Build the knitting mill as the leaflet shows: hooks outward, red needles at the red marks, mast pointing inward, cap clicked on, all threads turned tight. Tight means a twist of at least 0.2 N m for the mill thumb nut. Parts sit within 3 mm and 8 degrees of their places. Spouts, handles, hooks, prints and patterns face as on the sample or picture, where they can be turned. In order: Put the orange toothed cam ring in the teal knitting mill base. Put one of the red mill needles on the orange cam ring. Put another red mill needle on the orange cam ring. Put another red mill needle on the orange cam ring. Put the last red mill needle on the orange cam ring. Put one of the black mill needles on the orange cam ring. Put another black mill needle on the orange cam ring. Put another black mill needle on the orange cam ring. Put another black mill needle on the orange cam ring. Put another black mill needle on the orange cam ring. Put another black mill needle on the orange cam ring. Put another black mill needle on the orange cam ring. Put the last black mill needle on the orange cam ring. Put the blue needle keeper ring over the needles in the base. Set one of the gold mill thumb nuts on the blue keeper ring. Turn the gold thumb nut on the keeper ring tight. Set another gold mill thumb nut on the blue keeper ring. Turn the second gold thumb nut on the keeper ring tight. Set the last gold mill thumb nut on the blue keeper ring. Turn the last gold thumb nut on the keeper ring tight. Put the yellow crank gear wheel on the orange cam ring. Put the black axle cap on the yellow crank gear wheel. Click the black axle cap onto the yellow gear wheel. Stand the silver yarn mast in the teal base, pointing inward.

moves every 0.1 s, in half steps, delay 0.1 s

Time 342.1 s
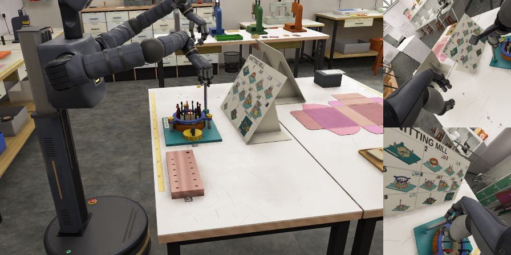C525 R510616616502600495577495436010t515530624i515565626m506544574r490541566l479539560e461566559 L503581692500600500410500543025t515473624i524433626m506433625r490460566l478461559e416568730

R500476500
R500476500
R500482500507500503500
R501490497510500505500
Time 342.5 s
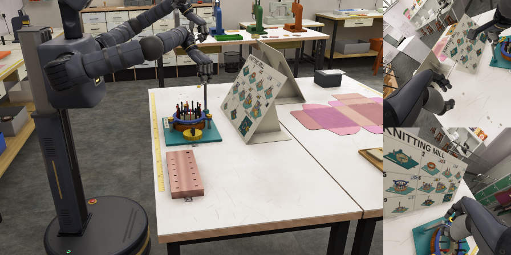C525 R510611616502600495577495436010t515530624i515565626m506544574r490541566l479539560e460564559 L503581692500600500410500543025t515473624i524433626m506433625r490460566l478461559e416568730

hold
R500500500503500501500
hold
Rt500504500i501494500
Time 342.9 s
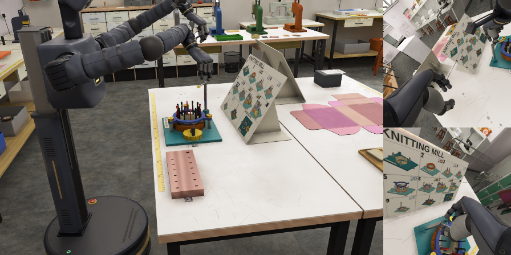C525 R510610616500600500577500436010t515530624i515565626m506544574r490541566l479539560e461564557 L503581692500600500410500543025t515473624i524433626m506433625r490460566l478461559e416568730

hold
Rt500504500i501494500
Rt499504500i500494500
Ri500494500
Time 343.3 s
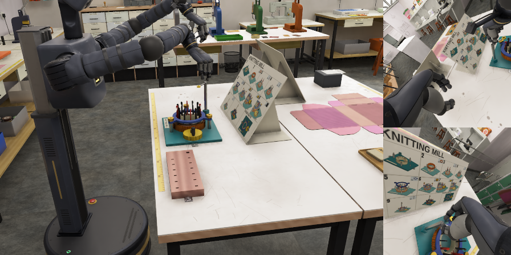C525 R510610616500600500577500436003t515533624i516559626m506544574r490541566l479539560e461564557 L503581692500600500410500543025t515473624i524433626m506433625r490460566l478461559e416568730

Rt500504500i501493499
Rt501504500i501495499
Rt500504500
Rt500504500
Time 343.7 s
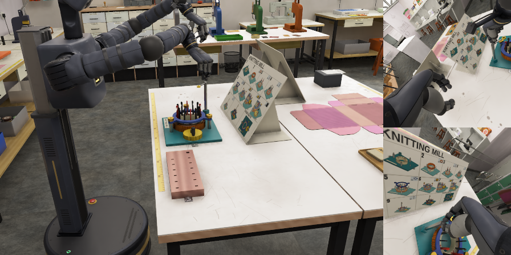C525 R510610616500600500577500436000t515538624i517552625m506544574r490541566l479539560e461564557 L503581692500600500410500543025t515473624i524433626m506433625r490460566l478461559e416568730

Rt500505500
Rt500504499i500496499r500500499l500500499
Rt501505498i501494498m500500497r500500497l500500498
Rl500500497
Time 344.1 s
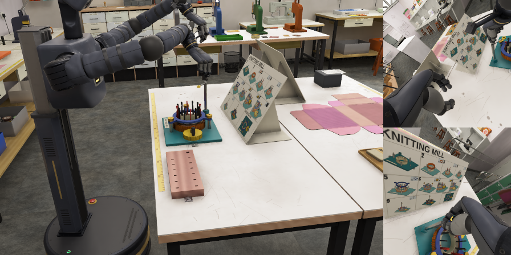C525 R510610616500600500577500436000t515540625i516552626m506544574r490540566l479539559e461564557 L503581692500600500410500543025t515473624i524433626m506433625r490460566l478461559e416568730

R501502497m500500497r500500497
R501508497m500500497r500500497l500501498
R502512499t500505499r500501498
R502512499m500500498l500501499
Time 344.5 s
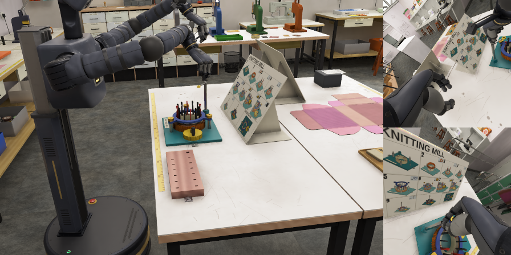C525 R510611616500600500577500436000t515540624i517551625m506544570r490541562l479539556e461564557 L503581692500600500410500543025t515473624i524433626m506433625r490460566l478461559e416568730

R500512500
R499512498t501506498i501494498r500500499
R499516498m500500499l500500499
R500522500r500500498
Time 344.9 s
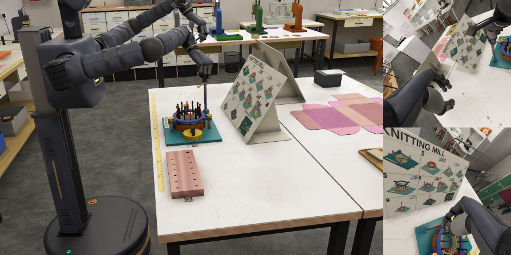C525 R510612616501600500577499436000t515540625i517550625m506544568r490541561l478540555e461565557 L503581692500600500410500543025t515473624i524433626m506433625r490460566l478461559e416568730

R501526502m500500498
R501530502l501501499
R500532500
hold
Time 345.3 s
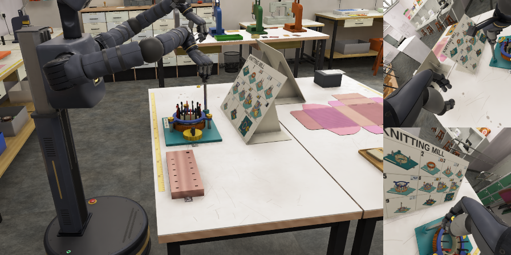C525 R511612616502600500577499436000t515539625i517549625m506544566r490541559l479541554e461566557 L502581692500600500410500543025t515473624i524433626m506433625r490460566l478461559e416568730

hold
hold
R501516502e498498501 Lt500509500i500492500m500491500
R502496499 Lt500517500i500483500m500483500
R501460487499496503500r499501500 Lt500516500
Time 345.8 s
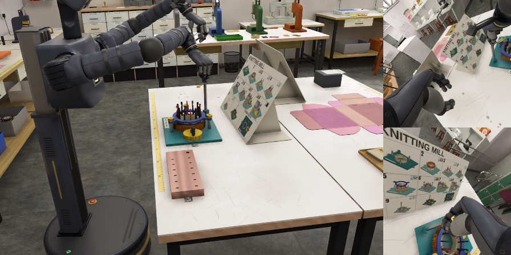C525 R510612615501600500577499436000t515539625i517550625m506544566r490541559l479541554e461565557 L503581692500600500410500543029t515475624i524431626m506431625r490460566l478461559e416568730

R498426468500490500500
R491424430500480500500
R487446394500470500500e492468369 Lt500501500
R490464376500466500500e482480350
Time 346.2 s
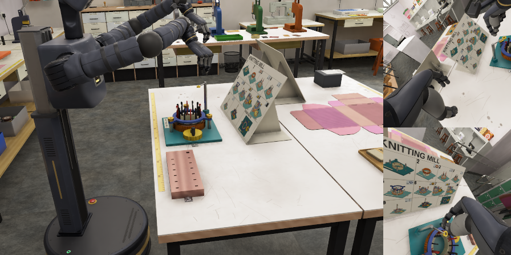C525 R510601608500600500582500442000t515540625i517550625m506544566r490542559l479541554e460559547 L503581693500600500410500543059t515491624i524416626m506416625r490460566l478461559e416568730

R491472375500464500500e470490353
R491474378501464502500
R489470379500464500500
R490472376498464501500t500505499i500496499m500500501
